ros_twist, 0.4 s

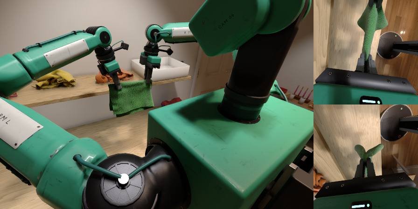R 535 -77 472, 0 12 -99, -100 5 1, 8. L 542 66 468, -2 -30 -96, -100 6 0, 9. Base. Camera -68 298 757, 70 -51 -51, -56 -83 7

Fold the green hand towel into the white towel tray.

right_twist: {linear: {x: -0.001, y: -0.001, z: 0.091}, angular: {x: 0.00, y: 0.00, z: 0.00}}
right_gripper: {position: 0.005}
left_twist: {linear: {x: 0.000, y: 0.001, z: 0.092}, angular: {x: 0.00, y: 0.00, z: 0.00}}
left_gripper: {position: 0.005}
cmd_vel: {linear: {x: 0.000, y: 0.000}, angular: {z: 0.000}}
